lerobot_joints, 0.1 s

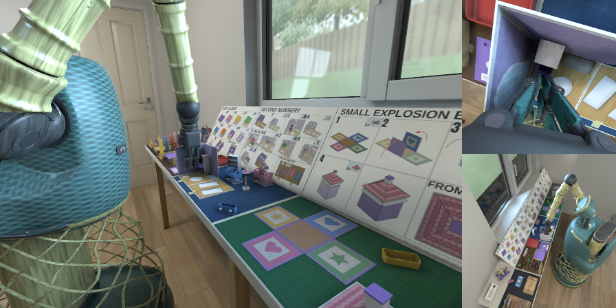R joints 144 -6 50 131 -43 -21 56, 392 165 55, -6 17 -98, 48 -86 -18, 6. Torso joints 442. Camera 567 -686 304, -2 97 -24, 100 1 -5
{"j1.pos": 144.3, "j2.pos": -5.7, "j3.pos": 50.4, "j4.pos": 131.1, "j5.pos": -42.7, "j6.pos": -20.9, "j7.pos": 56.4, "grip.pos": 6, "t1.pos": 442.0}

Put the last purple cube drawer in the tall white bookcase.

{"j1.pos": 144.0, "j2.pos": -5.7, "j3.pos": 50.3, "j4.pos": 130.4, "j5.pos": -42.6, "j6.pos": -21.3, "j7.pos": 56.1, "grip.pos": 3, "t1.pos": 442.0}
